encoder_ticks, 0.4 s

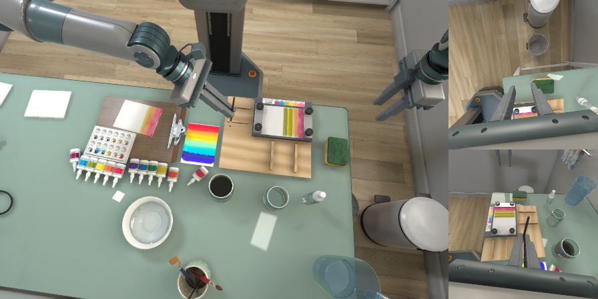R joints 104 24 -97 111 -84 42 8, 560 118 194, 12 67 -74, 98 -18 -1, 5. L joints 132 77 -122 103 -79 97 -64, 496 544 177, 0 0 -100, 100 4 0, 40. Torso joints 556. Base. Camera 863 145 770, -31 -5 -95, -12 99 -1
3230,2326,941,3306,1096,2524,2137,5,3552,2920,659,3219,1146,3149,1323,40,556,0,0,2048

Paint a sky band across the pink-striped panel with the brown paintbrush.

3182,2145,975,3154,1143,2515,2027,0,3552,2920,659,3219,1147,3150,1324,40,555,0,0,2048
